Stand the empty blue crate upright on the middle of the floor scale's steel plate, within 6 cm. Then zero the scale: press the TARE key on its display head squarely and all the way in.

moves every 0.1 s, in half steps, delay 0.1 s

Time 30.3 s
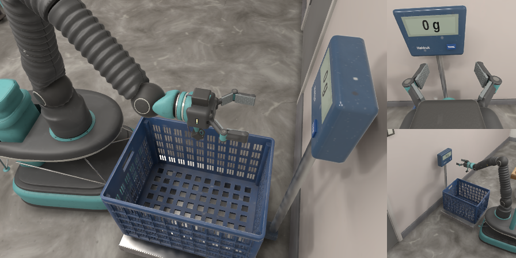C549 R528606349597500474474500403096e405554409

hold
hold
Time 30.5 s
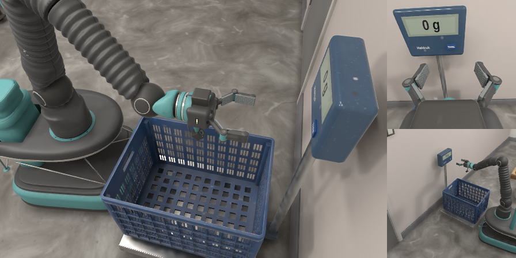C549 R528606349597500474474500403096e405554409

done
